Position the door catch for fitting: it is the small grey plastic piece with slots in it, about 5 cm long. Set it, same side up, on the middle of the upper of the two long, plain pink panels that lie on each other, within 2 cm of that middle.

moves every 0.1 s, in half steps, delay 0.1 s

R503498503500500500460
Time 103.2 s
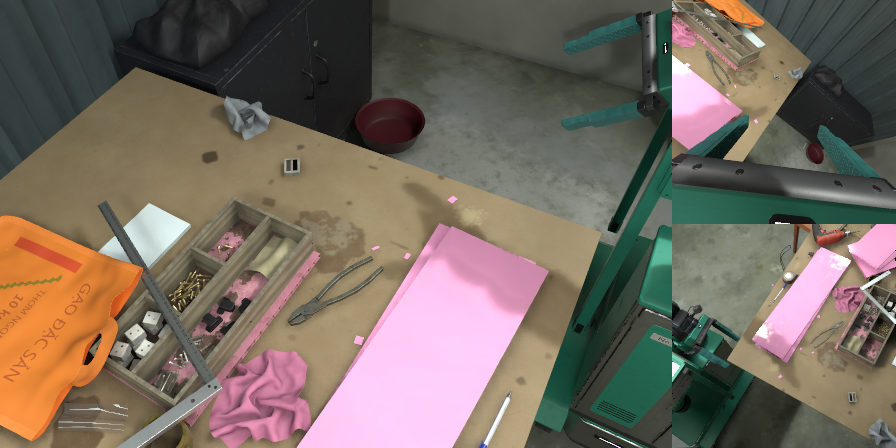C551 R591663451430561537513461591128e728600377

R485500509500500500460
R460502515497498501460
R432506524495498502463
R414508529494498504500
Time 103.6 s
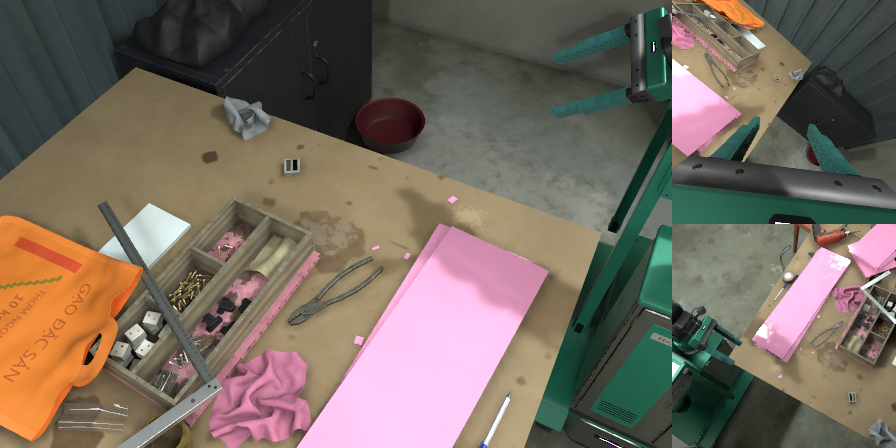C551 R585664453429561536513462591079e725598380

R402518532493496506500
R394524535493494506500e381456562
R396528534493494506500
R396534534490494507500
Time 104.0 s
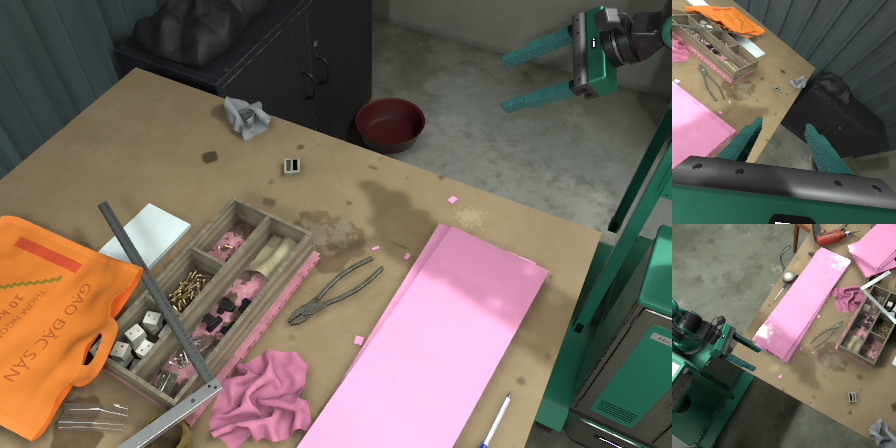C551 R568667458427561531512466593079e704588392

R398538534490494507500
R399542533490494507500
R399548533489494506500
R401550533488494508500
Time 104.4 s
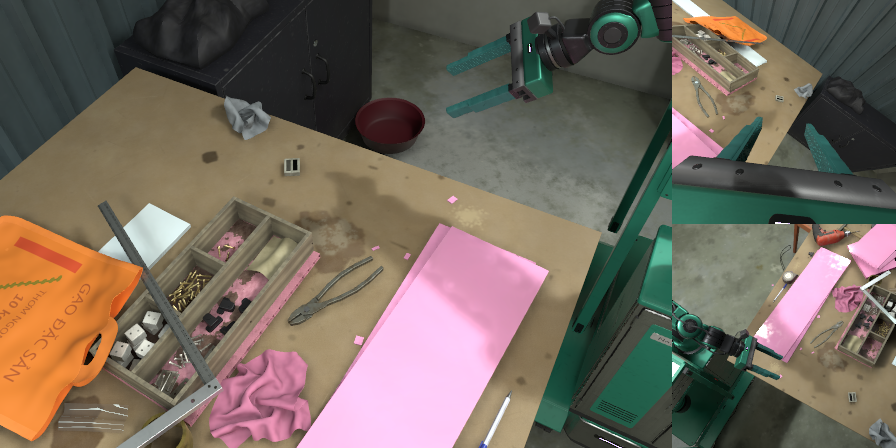C551 R543676466424560523509473596079e680584406

R402552532489494506500
R407552530489492506500
R409554531489492506500
R408560532489494506500e392540567
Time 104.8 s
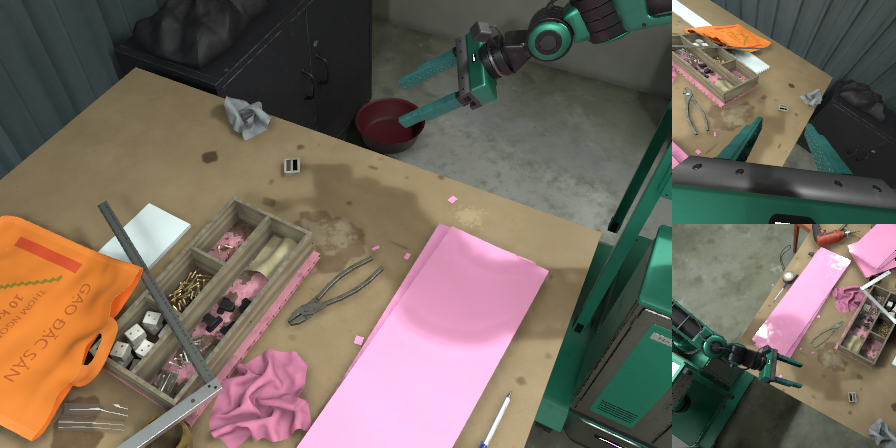C551 R526685471421559516505481598079e656587420

R410560529489494506500
R411562530489494504500
R411566525489494504500
R414566524489494504500
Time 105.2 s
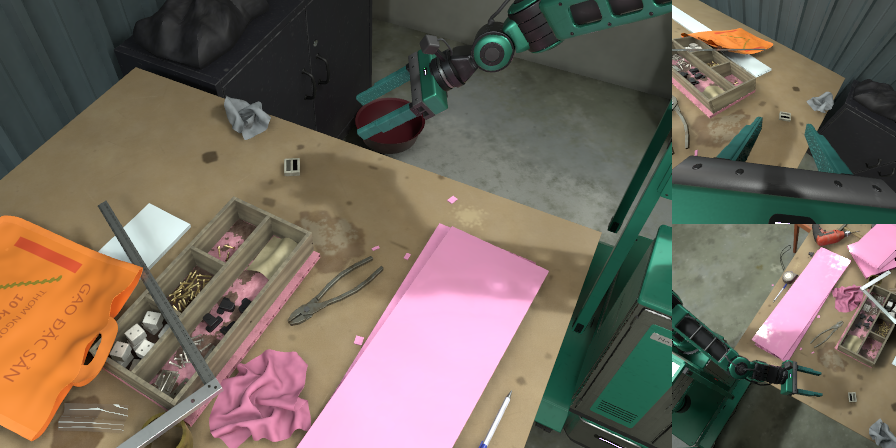C551 R504700478419558506500490599079e635596435

R414568524490494502500
R414572524490494502500
R420570520492496503500
R425570518492498503500
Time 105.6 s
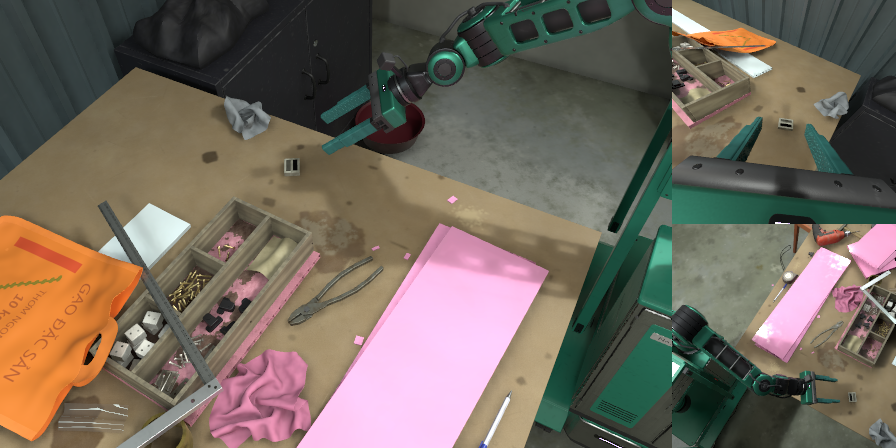C551 R486715482418558499496497600079e617610448

R431564512
R444556512
R456544508
R468534507
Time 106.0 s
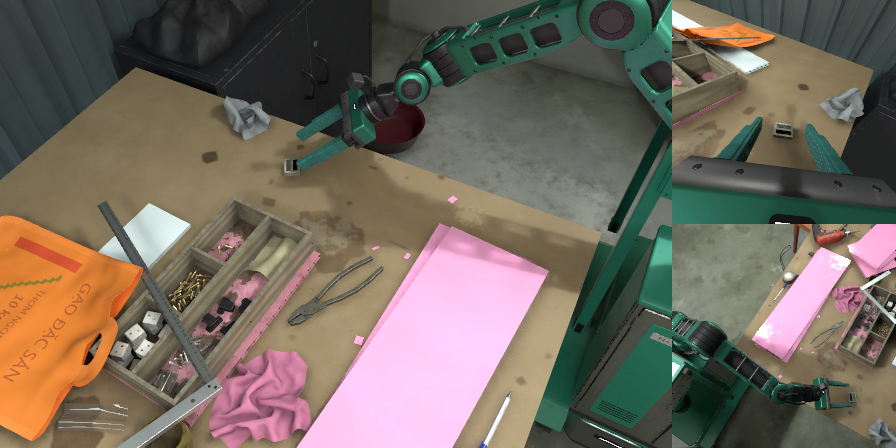C551 R473728484418557496495500600079e605625455

R479522502
hold
hold
hold
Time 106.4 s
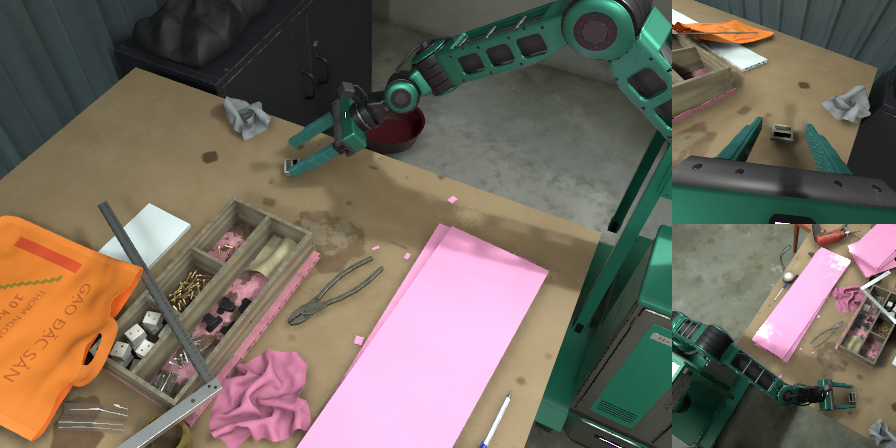C551 R469732485418557496496500600079e601630457

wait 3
R501498503
hold
hold
R501500503
R495512502500498500500
R488524501
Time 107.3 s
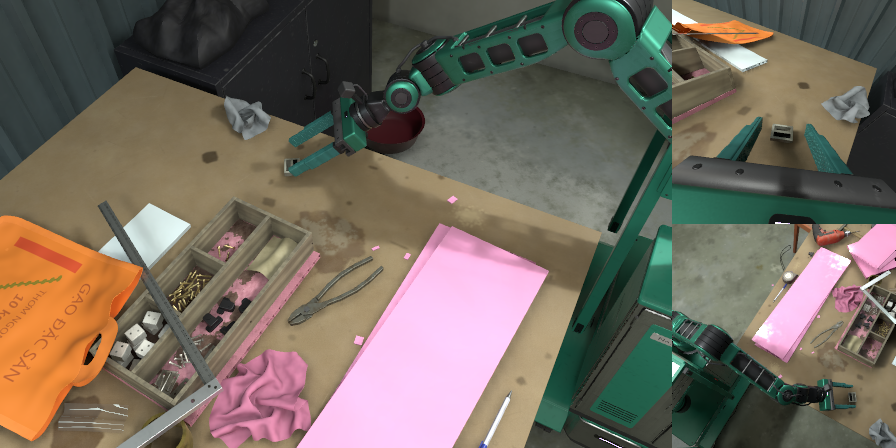C551 R469732485418557497496500600079e601630457

R486528502
R489520499
R495510502
R497502501
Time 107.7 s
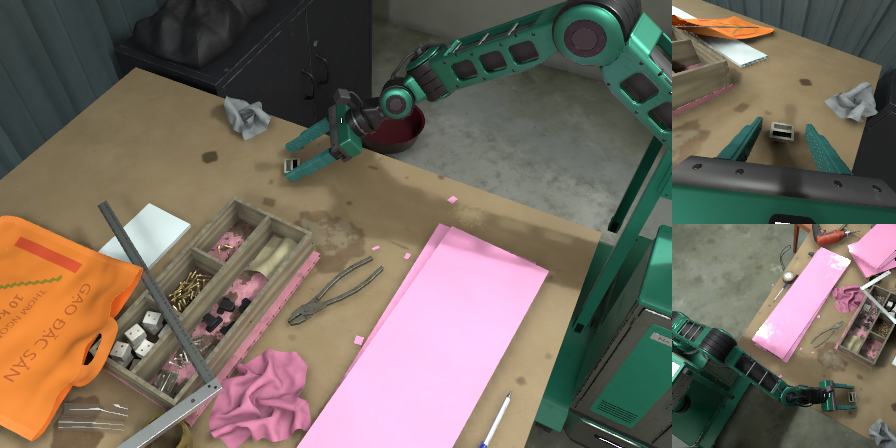C551 R467737485418557496495500600079e598634458

hold
hold
R502498501498500499460
R502498501498500499460
R501498503499500502460
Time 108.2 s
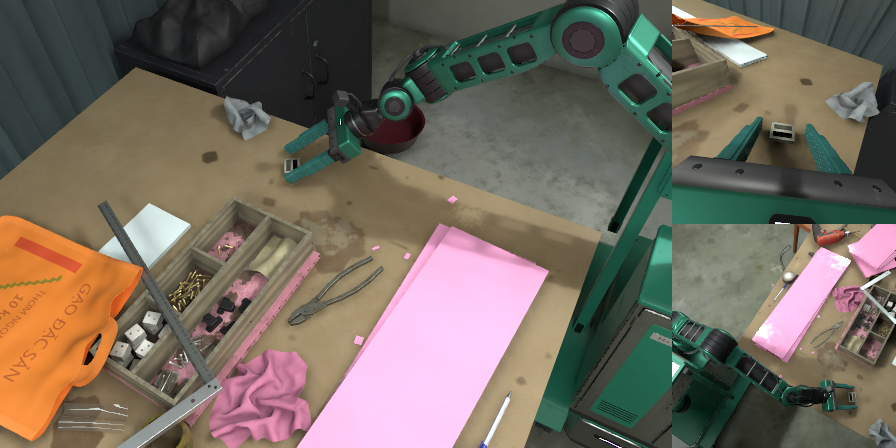C551 R466738485418557496495500600079e598635458

hold
R501500503500500500460
R502500501500500500490
R502500501500500500490
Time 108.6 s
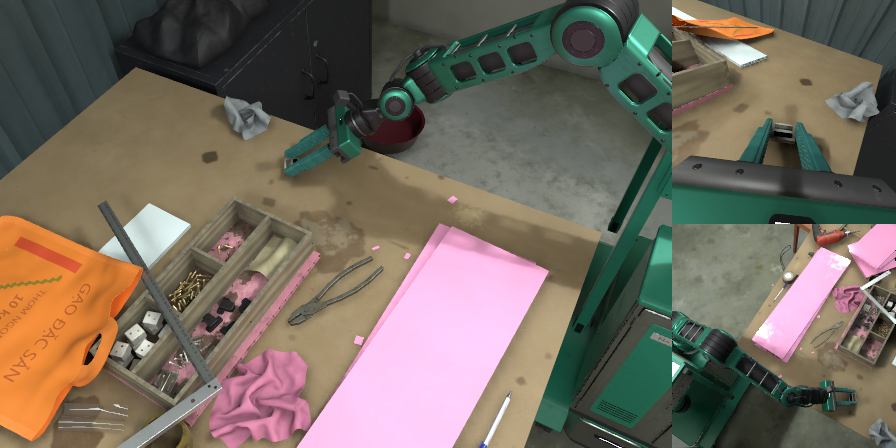C551 R466738485418556496495500600043e598635458

R501500503500500500490
R499500502
hold
R502496501
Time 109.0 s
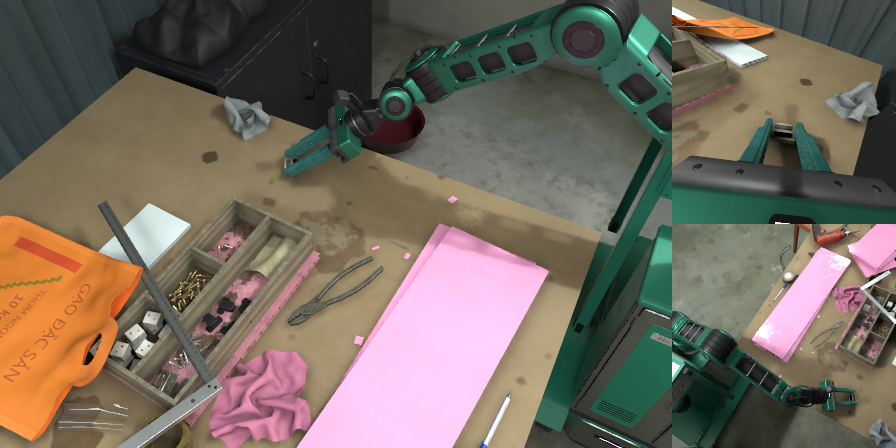C551 R466738485418556496495500600043e598635458

R502478501
R501458498
R503444495
R504446491
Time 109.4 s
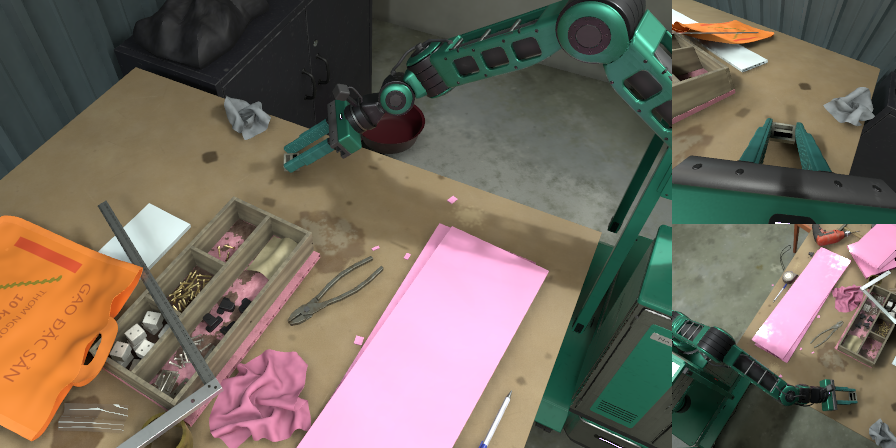C551 R466732484418556496495500600043e599632457

R505464494
hold
hold
hold
R508482482500498500500
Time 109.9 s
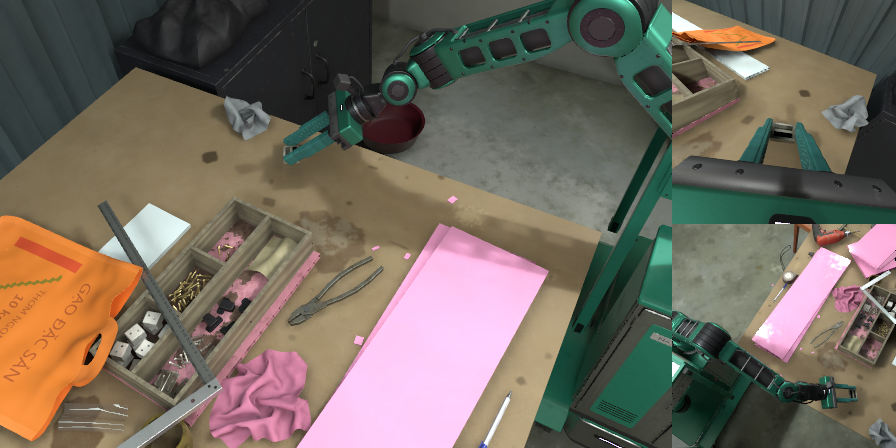C551 R467726483418557496495500600043e602628455

R517466459500494500500
R528454434500492500500
R535460419498490499500
R542460405500490500500
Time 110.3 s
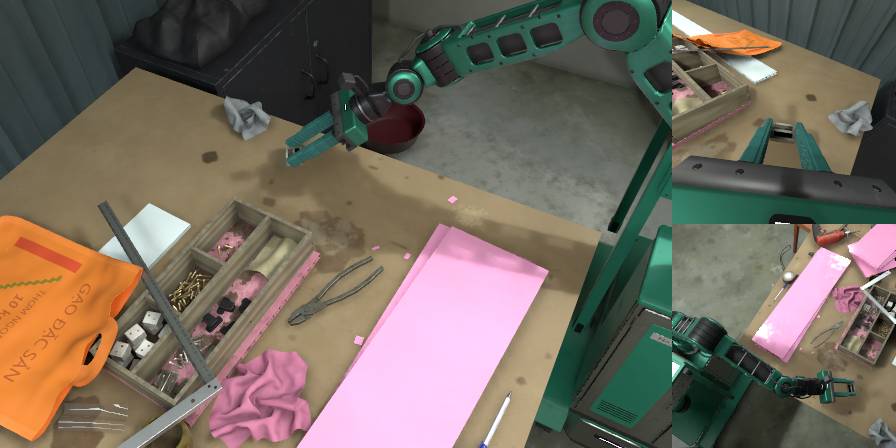C551 R469722477418556494492500600043e605622452

R543468398500488500500
R542472394500486500500
R543478397499484497500
R545482393499484497500
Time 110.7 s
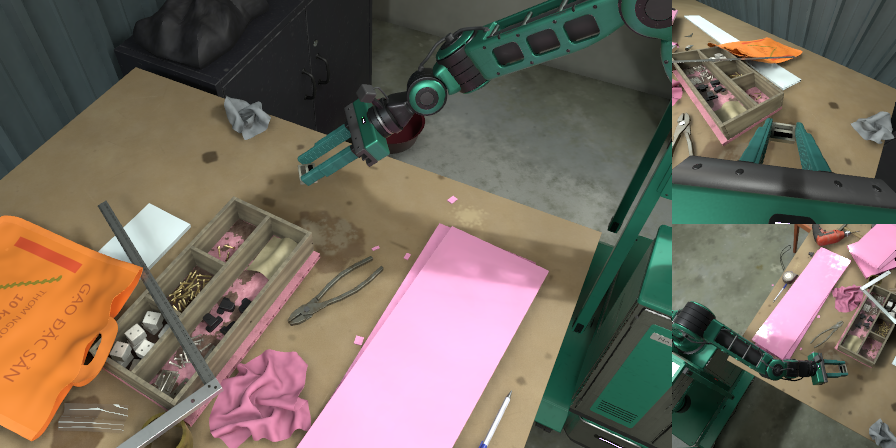C551 R477715457418556488485500599043e613611442

R545486393498484499500
R545488393500484500500
R545490393500482500500
R545494393500482500500
